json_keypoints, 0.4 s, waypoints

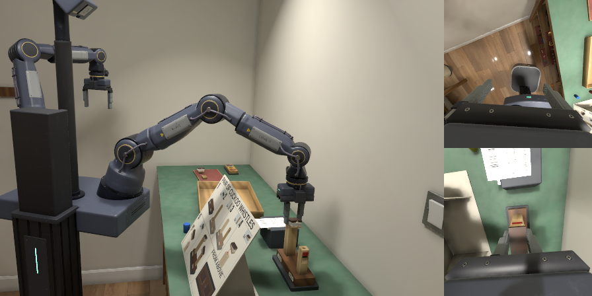R 31 -779 162, 0 0 -100, 39 -92 0, 33. L 417 155 427, 0 0 -100, 0 -100 0, 110. Base. Camera -1101 -784 671, 95 21 -24, 23 -97 4
{"right": {"points": [31.3, -779.5, 282.4, 21.1, -754.9, 162.5, 41.8, -803.7, 162.4]}, "left": {"points": [417.3, 155.1, 547.1, 417.1, 90.3, 427.1, 417.1, 220.3, 427.2]}, "base": [0.0, 0.0, 0.000]}

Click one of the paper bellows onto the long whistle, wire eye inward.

{"right": {"points": [31.3, -779.3, 273.2, 23.0, -759.2, 153.3, 39.9, -799.0, 153.2]}, "left": {"points": [417.2, 155.4, 547.1, 417.1, 90.5, 427.1, 417.1, 220.5, 427.1]}}
